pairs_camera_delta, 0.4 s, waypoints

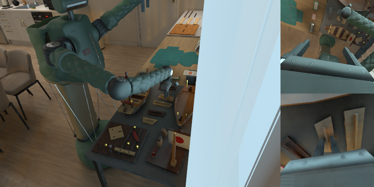R 198 17 1463, 8 81 58, -43 55 -71, 21. L 35 -561 1256, 8 81 59, -26 58 -77, 110. Camera 907, -8 -81 -58

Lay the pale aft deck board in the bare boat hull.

R: position x=+1 y=-3 z=-2 rotation rx=+0.0 ry=-0.5 rz=-0.2 grip=-21 | L: position x=+0 y=+0 z=+0 rotation rx=-0.1 ry=+0.3 rz=-0.2
